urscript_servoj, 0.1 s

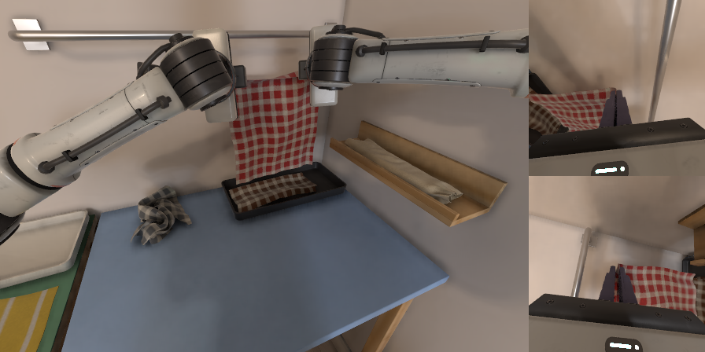R joints 120 18 -112 77 40 -57 -7, 767 -122 341, 98 -10 -19, -20 -8 -98, 9. L joints 88 20 -64 95 17 -81 -24, 694 74 335, 98 0 -19, 19 8 98, 2. Torso joints 197. Base. Head 0 32. Camera 160 0 428, 85 0 -53, 0 -100 0
servoj([2.0871, 0.3191, -1.9612, 1.3380, 0.7042, -0.9986, -0.1308]) # right
rq_move(238) # right
servoj([1.5307, 0.3510, -1.1215, 1.6549, 0.2955, -1.4052, -0.4113]) # left
rq_move(251) # left
set_torso([0.197])
set_base([0.000, 0.000, 0.0000])
set_head([0.0004, 0.5590])

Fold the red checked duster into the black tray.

servoj([2.0555, 0.2891, -1.9614, 1.2796, 0.6817, -0.9747, -0.1265]) # right
rq_move(245) # right
servoj([1.5165, 0.3532, -1.1254, 1.6165, 0.2846, -1.3577, -0.4159]) # left
rq_move(255) # left
set_base([0.000, 0.000, 0.0001])
set_head([0.0004, 0.5600])
